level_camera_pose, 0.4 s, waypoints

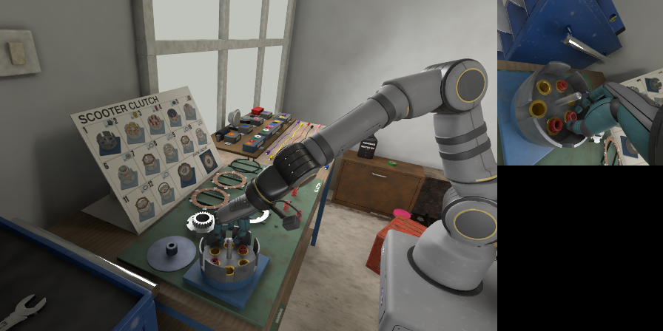R -11 396 439, -2 99 16, -100 -1 -7, 8, tips 13 25 105, 13 54 106, 5 37 54. Base. Camera 1279, 3 45 89, 100 -7 0
R497599360498599516400499493008t500500500i500500500m500500500 B500500500

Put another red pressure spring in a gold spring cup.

R499591361498599516400499493015t500495500i499505500m500499506
